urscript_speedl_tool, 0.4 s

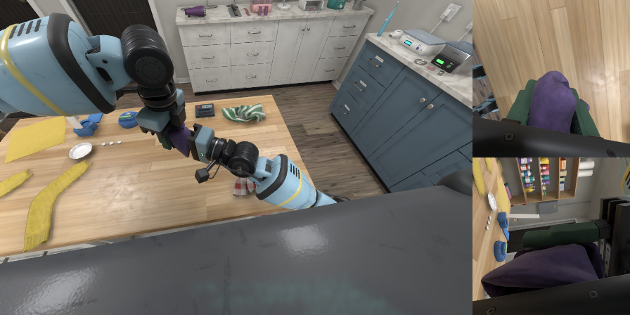R -178 318 298, -95 -13 29, 9 -98 -16, 13. L -173 333 297, -14 99 5, 27 -1 96, 39. Base. Head -10 55. Camera 1381, 0 82 57, 100 0 0

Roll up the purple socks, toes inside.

speedl(in_tool([0.000, 0.001, 0.002, 0.00, 0.00, 0.00]), a=5) # right
rq_move(225) # right
speedl(in_tool([0.000, -0.001, 0.002, 0.00, -0.02, 0.02]), a=5) # left
rq_move(187) # left
set_base([0.000, 0.000, 0.000])
set_head([0.00, 0.00])
